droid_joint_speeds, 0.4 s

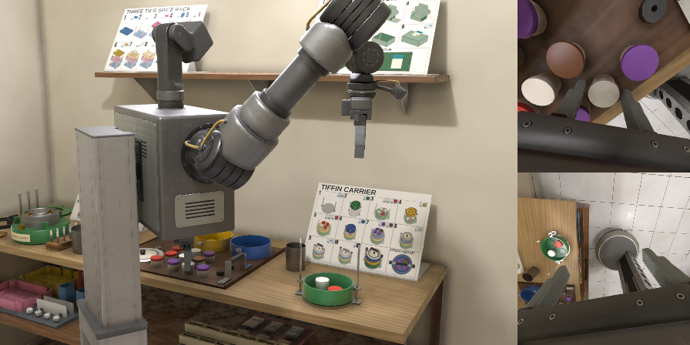R joints 151 34 -121 118 -74 46 -154, 413 -263 515, 0 0 -100, -64 -77 0, 110. L joints 72 74 -122 127 -49 -32 107, 252 429 43, 0 0 -100, -42 -91 0, 54. Torso joints 812. Camera -431 -1314 715, 47 86 -19, 88 -48 0

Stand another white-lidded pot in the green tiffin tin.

[0.00, 0.00, 0.00, 0.00, 0.00, 0.00, 0.00, 0.00, 0.00, 0.00, 0.00, 0.00, 0.00, 0.00, 0.00, 0.87, 0.000]
